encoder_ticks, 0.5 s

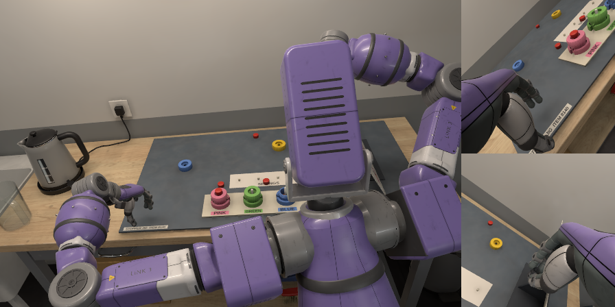R joints 156 44 -91 104 87 -98 72, 503 -164 328, 1 -1 -100, 97 -26 1, 8, tips 15 34 124, 24 56 126, 7 58 125, -10 41 61. L joints 145 93 -112 98 110 -64 -36, 445 432 101, 0 -1 -100, -80 60 -1, 58, tips 15 -10 125, 24 -83 125, 6 -84 126, -10 -40 66. Torso joints 412. Base. Camera -369 233 855, 80 -10 -59, -22 -97 -12
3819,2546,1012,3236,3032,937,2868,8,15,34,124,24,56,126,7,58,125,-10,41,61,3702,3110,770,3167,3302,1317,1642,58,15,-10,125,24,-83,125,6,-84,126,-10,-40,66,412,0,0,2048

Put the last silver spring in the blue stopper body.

3798,2337,1005,3304,3061,921,3178,0,17,38,123,23,52,124,7,56,124,-10,42,60,3692,3150,766,3165,3221,1365,1752,62,15,-8,125,24,-84,125,6,-86,126,-10,-40,66,411,0,0,2048
